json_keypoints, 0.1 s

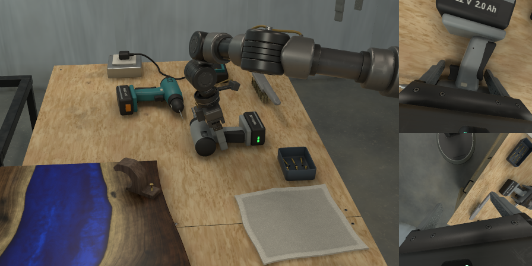R 384 47 341, 0 0 -100, 0 100 0, 110. L 565 393 20, -17 -21 -96, -77 64 0, 92. Camera -240 1454 851, 54 -66 -52, -77 -64 0
{"right": {"points": [383.8, 47.5, 460.5, 383.8, -17.5, 340.6, 383.8, 112.5, 340.5]}, "left": {"points": [585.8, 418.2, 135.2, 522.2, 428.2, 19.6, 608.2, 356.9, 20.0]}}

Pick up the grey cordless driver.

{"right": {"points": [383.5, 47.3, 460.7, 383.5, -17.7, 340.7, 383.4, 112.3, 340.7]}, "left": {"points": [585.4, 416.5, 131.6, 522.0, 427.5, 16.0, 608.0, 356.2, 16.0]}}
